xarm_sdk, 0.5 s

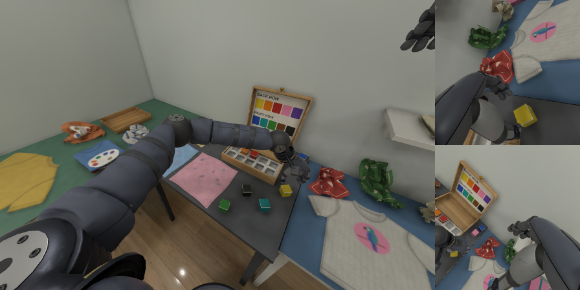R 489 -141 1351, 0 0 -100, 100 0 0, 96, tips 15 -12 123, 21 106 124, 4 106 125, -13 107 122, -28 104 102. L 573 -81 895, 0 0 -100, -49 87 0, 51, tips 15 -14 124, 24 -80 125, 7 -80 125, -10 -40 66, -21 -40 59. Base. Head 25 40. Camera 127 35 1377, 69 32 -64, 42 -91 0
right.set_servo_cartesian([489.4, -140.8, 1351.0, 179.9, -0.1, 90.0])
right.set_gripper_position(850)
right.move_thumb(14.9, -12.0, 123.1)
right.move_index(21.1, 105.6, 124.2)
right.move_middle(3.9, 106.3, 125.3)
right.move_ring(-12.6, 106.7, 121.6)
right.move_little(-28.2, 104.4, 102.2)
left.set_servo_cartesian([572.8, -81.0, 894.9, 179.9, 0.2, -150.7])
left.set_gripper_position(453)
left.move_thumb(15.3, -13.7, 124.2)
left.move_index(23.9, -79.8, 125.2)
left.move_middle(6.6, -79.9, 125.1)
left.move_ring(-9.6, -40.0, 66.0)
left.move_little(-21.1, -39.6, 59.1)
base.move(0.0, 0.0, 0.0)
head.move(25.0, 40.0)

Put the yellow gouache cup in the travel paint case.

right.set_servo_cartesian([489.3, -140.1, 1350.0, 180.0, 0.0, 90.0])
left.set_servo_cartesian([572.7, -80.4, 880.9, 179.9, 0.1, -150.7])
left.set_gripper_position(454)
left.move_thumb(15.5, -13.4, 124.2)
left.move_index(23.9, -79.7, 125.2)
left.move_middle(6.5, -79.1, 125.1)
left.move_ring(-9.6, -39.9, 66.0)
left.move_little(-21.8, -39.7, 58.6)
